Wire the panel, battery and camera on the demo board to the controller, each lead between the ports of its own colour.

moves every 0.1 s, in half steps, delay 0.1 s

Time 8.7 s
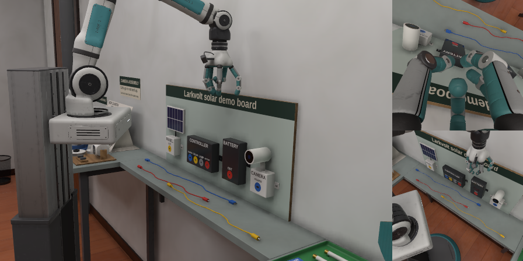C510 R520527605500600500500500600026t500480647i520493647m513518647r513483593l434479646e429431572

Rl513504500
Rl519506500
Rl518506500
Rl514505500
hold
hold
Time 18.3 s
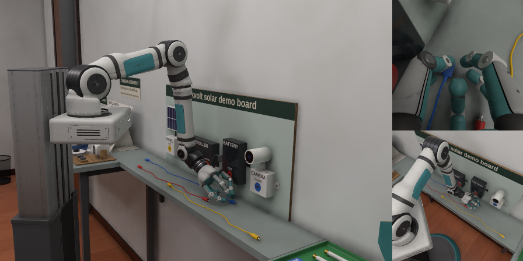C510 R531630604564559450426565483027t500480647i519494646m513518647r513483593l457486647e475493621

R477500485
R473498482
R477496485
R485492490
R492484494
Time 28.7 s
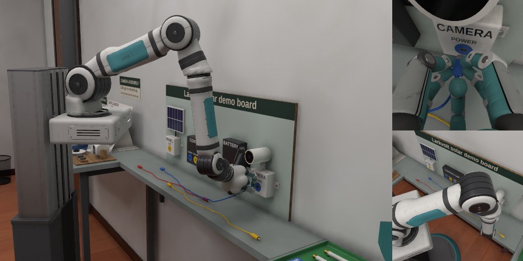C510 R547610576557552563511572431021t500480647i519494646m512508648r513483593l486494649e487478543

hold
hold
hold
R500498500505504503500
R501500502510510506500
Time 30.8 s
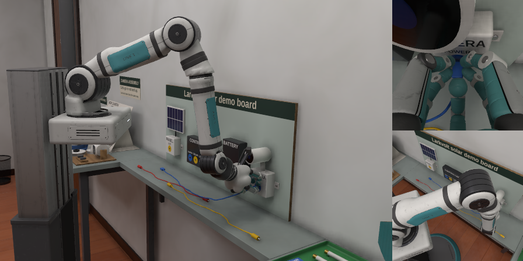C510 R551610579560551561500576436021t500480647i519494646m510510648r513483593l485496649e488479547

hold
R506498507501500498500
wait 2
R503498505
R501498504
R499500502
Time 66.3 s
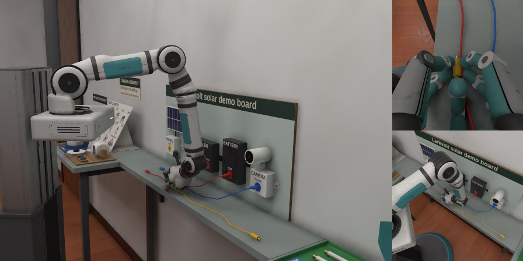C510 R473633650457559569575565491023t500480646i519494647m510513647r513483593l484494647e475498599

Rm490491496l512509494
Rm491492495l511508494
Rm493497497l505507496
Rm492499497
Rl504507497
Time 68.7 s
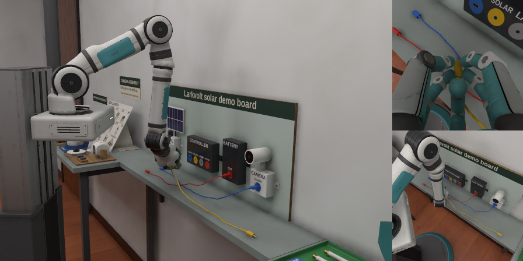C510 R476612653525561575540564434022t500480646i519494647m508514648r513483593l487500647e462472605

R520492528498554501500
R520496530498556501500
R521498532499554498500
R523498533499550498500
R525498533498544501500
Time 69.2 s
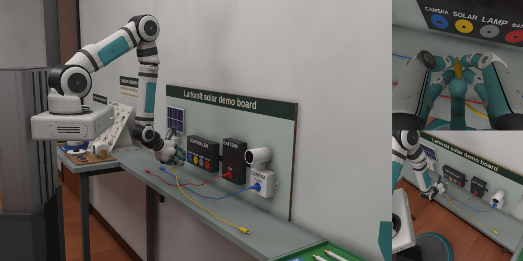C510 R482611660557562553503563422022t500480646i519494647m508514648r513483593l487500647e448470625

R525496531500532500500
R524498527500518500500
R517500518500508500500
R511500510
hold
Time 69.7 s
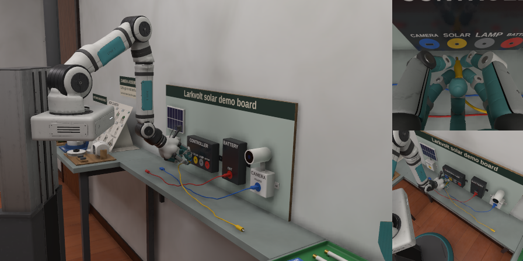C510 R489611667567563540487563423022t500480646i519494647m508514648r513483593l487500647e440470633

hold
hold
R499498498
hold
hold
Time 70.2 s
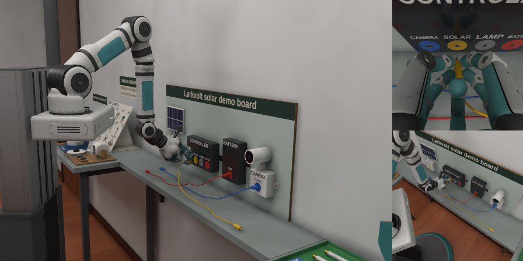C510 R489611667567563540487563423022t500480646i519494647m508514648r513483593l487500647e440470633

hold
Rm491484489l519501489
Rl519500489
Rm490485490l517502489
Rm487490492l512507491
Rm487492492l510510492
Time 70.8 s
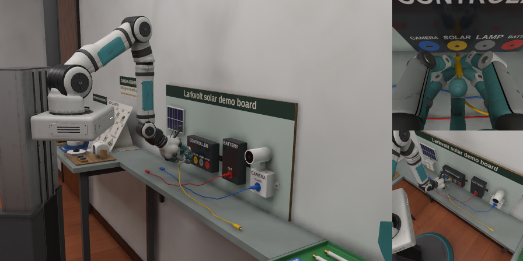C510 R489611667567563540487563423021t500480646i519494647m511508647r513483593l492494645e440470633

hold
hold
hold
hold
R501498502500504500500
R506496507502508499500
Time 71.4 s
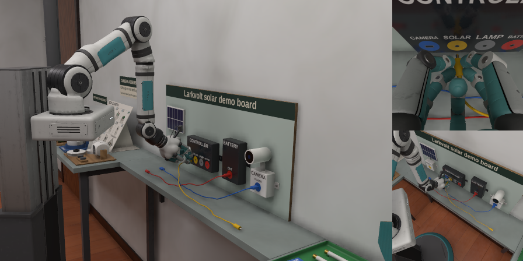C510 R489611667567563540487563423021t500480646i519494647m510510647r513483593l491496645e440470633

R508496508501510498500
R509496510501510498500
R508496508501506498500
R510496506503502495500
R509496504506500490500
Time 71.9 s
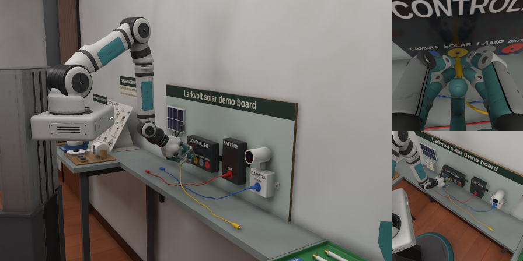C510 R492610670570562535482564425021t500480646i519494647m510510647r513483593l491496645e438471636

R510496506507500488500
R510496508507500488500
R510496508508500490500
R510496506
hold
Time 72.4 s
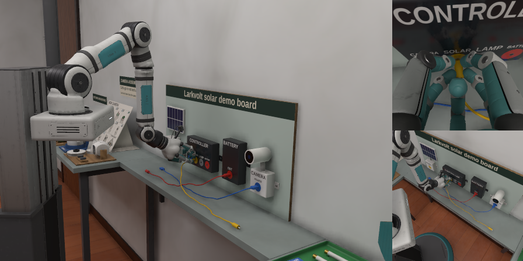C510 R493610671575554538487569428022t500480646i519494647m509513648r513483593l490500645e439475638

R507496504501500498500
hold
hold
R505496503
R504498501
R502498501
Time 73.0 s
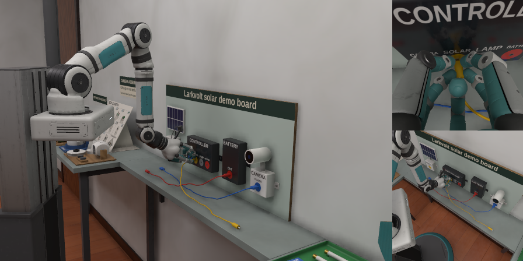C510 R493610671576553538488569429022t500480646i519494647m509514648r513483593l490500645e439476638

R500498500
hold
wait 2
Rm504506499l492497500
Rm505507500
Rm505508500l492497500
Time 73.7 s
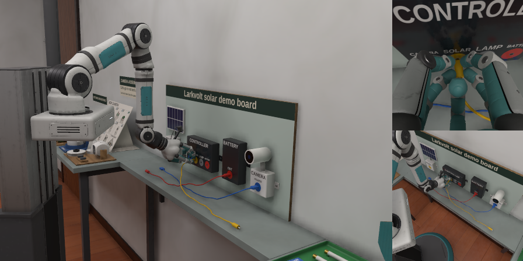C510 R493610671576552538488569429023t500480646i519494647m510514647r513483593l488498644e440476638

Rm502504500l492497500
Rm499498499l496498501
Rm497496499l499498501
Rm497496500l502499502
Rm498497500
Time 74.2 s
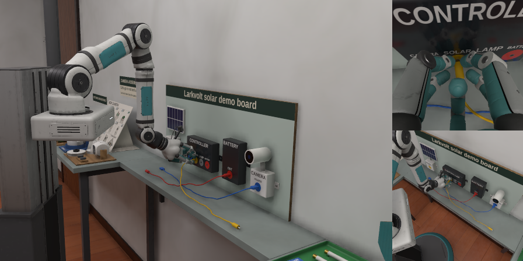C510 R494610671576552538488569429025t500480646i519494647m512517647r513483593l480495646e440476638

hold
hold
R495500495501496498500l501500500
R492502492503494495500
R491506488503492495500
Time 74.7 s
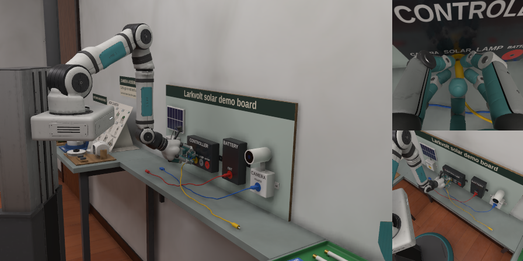C510 R493610670576551540490570429024t500480646i519494647m511515647r513483593l482494647e440476638

R490508486502490493500
R490506486502490493500
R491504490503492495500
hold
hold
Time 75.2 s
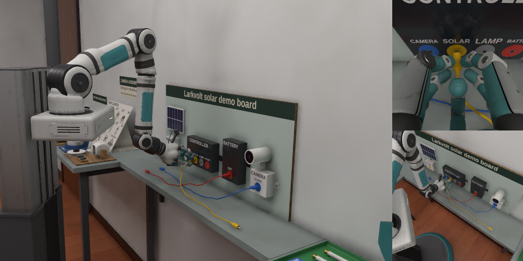C510 R491612668575547547499572430024t500480646i519494647m511515647r513483593l482494647e444481638

R498498499
hold
Rm495493499l508503499
Rm491487493l515505493
Rm491487492l515505492
Rm490487490l516505490
Rm489487488l516506488
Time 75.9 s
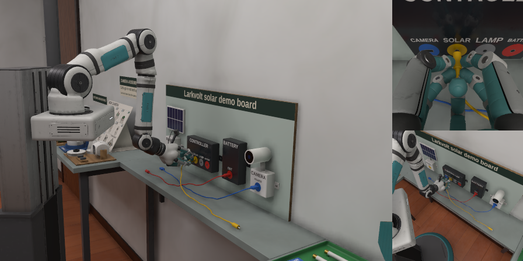C510 R491612668575547547499572430018t500480646i519494647m506507644r513483593l492497644e444481638

Rm488488488
hold
Rl514508489
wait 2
R500498500
R502498501
R505496505
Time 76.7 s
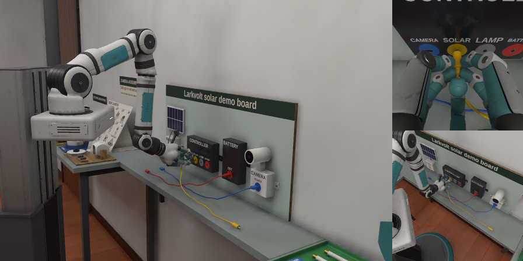C510 R491613668575547547499572430017t500480646i519494647m507505643r513483593l494496642e444481638

R510496508
R513494509
R518492512
R520492513
R522492513l515505490
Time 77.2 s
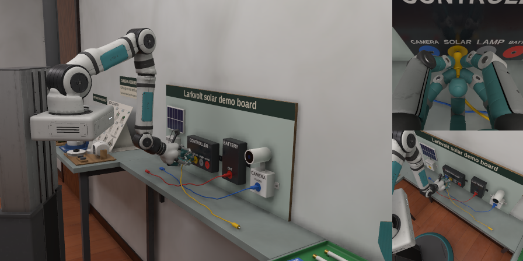C510 R492612669575547547499571430017t500480646i519494647m506507642r513483593l493498642e444481638

Rl515505490
R517496510
R505498503
R499500498
R495502495
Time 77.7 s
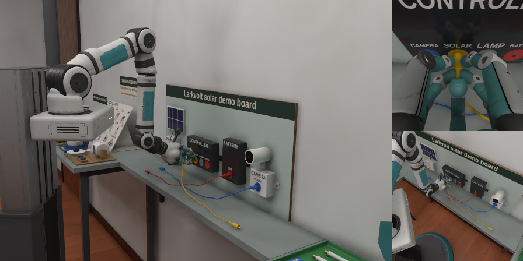C510 R493612669575547547499571430017t500480646i519494647m505508642r513483593l492498642e444481638

R492500494
R492500494
hold
Rl513508490
Rl513509490
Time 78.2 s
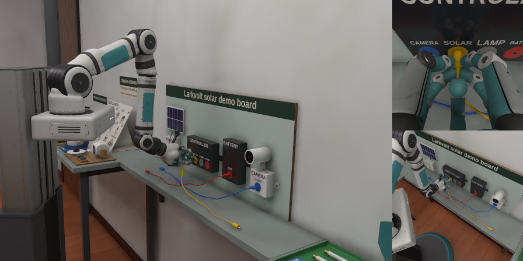C510 R492613669575546547499572430017t500480646i519494647m507505643r513483593l494496642e444482638

Rm500502498l497500499
Rm505507500l492497500
Rl492497500
Rm506507500l492497500
Rm504507503l492498503
Rm501504504l495500504
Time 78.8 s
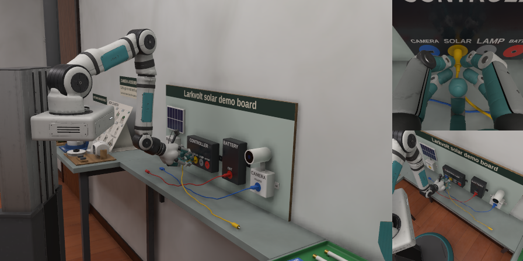C510 R491613669575547547499572430023t500480646i519494647m512512642r513483593l486493642e444482638

Rm498501503l498502503
Rm498500502l500502502
Rm498499501
hold
hold
R495494495
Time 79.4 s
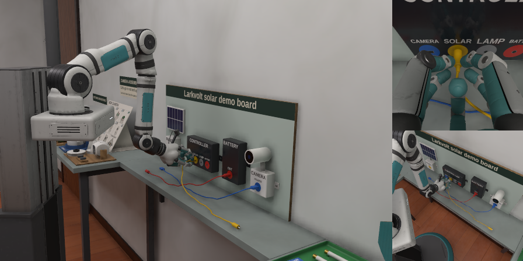C510 R491613669575547547499572430024t500480646i519494647m511515646r513483593l482494646e444482638

R490488492
R483478490500498500500
R480470493500494500500
R482466503500486500500
R483464515498478501500
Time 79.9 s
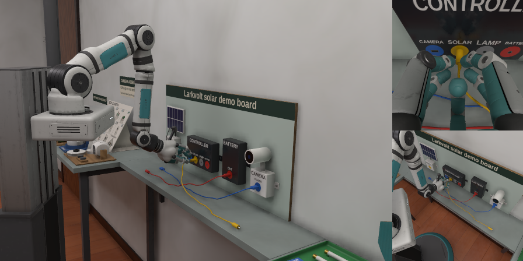C510 R488608668573547549502572430024t500480646i519494647m511515646r513483593l482494646e442477637

R478470525497468503500
R469480533497458503500
R457490534499452502500
R447496535499450502500
R443498536497448503500
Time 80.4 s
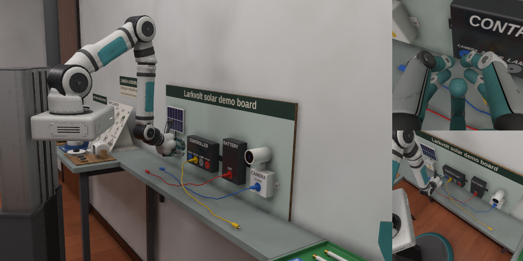C510 R479603677551550570525570433023t500480646i519494647m511515646r513483593l482494646e444470630

R444498538497448503500
R443498536497450503500
R443498536497450503500
R445502535496448501500
R448510530494448502500
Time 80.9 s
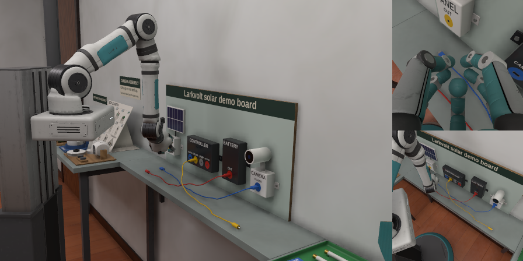C510 R463603688513553584552568449023t500480646i519494647m511515646r513483593l482494646e446468626

R456524522494450502500
R464538514496450499500
R470558504496448499500
R477570498496450501500
R480574493496458501500
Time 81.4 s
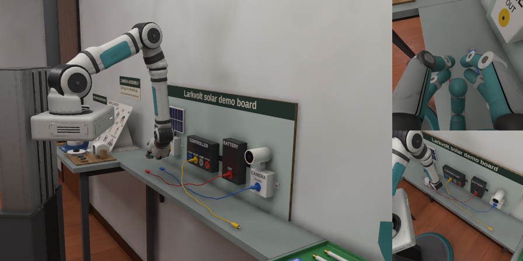C510 R452614692474557578571566475023t500480646i519494647m511515646r513483593l482494646e450476628

R480568493498466499500
R484550494499476498500
R488532495499484498500
R493514496
hold
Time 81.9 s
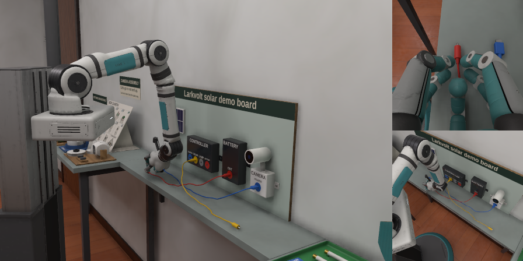C510 R448628691456559568575565493023t500480646i519494647m511515646r513483593l482494646e456492632

hold
hold
R495500505
R491502513
R483504521498498501500
R479508528
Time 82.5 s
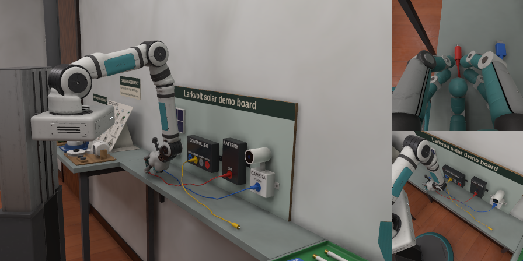C510 R447629692456559568575565492023t500480646i519494647m511515646r513483593l482494646e455493633

R480512526
R485512521
R491512513
R493512506
R494508502
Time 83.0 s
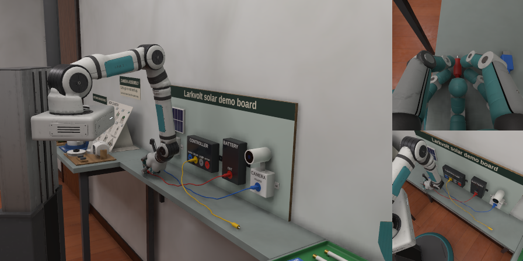C510 R443632699455559567575565493023t500480646i519494647m511515646r513483593l482494646e452497638

hold
R498502499m499502501l500502501
Rm498503501l499502502
Rm497505502l498503503
Rm497507502l496504503
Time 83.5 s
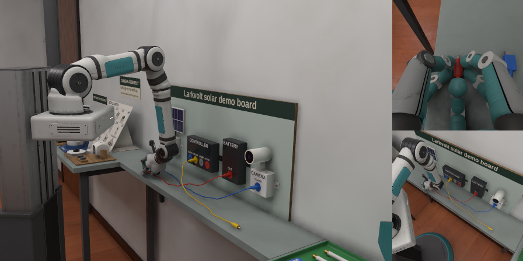C510 R442633699455559567575565493023t500480646i519494647m511513646r513483593l484493646e452498638

Rm497508502l494505503
R498502499500500500500m491496499l507507499
Rm489491495l514508492
Rm490492495l513508492
R497502497500500500500m492497496l508507494
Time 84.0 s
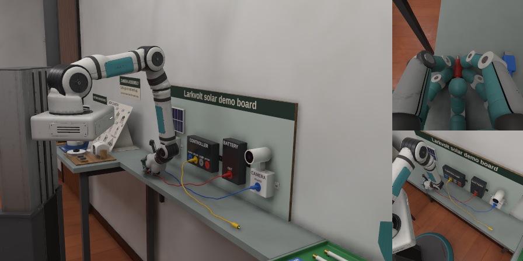C510 R442633699455559567575566493020t500480646i519494647m508511647r513483593l488496647e452498638

Rl507508495
hold
hold
Rm491498497
hold
Rl506507496
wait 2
R497498497
R497494497
R501484496500502500500
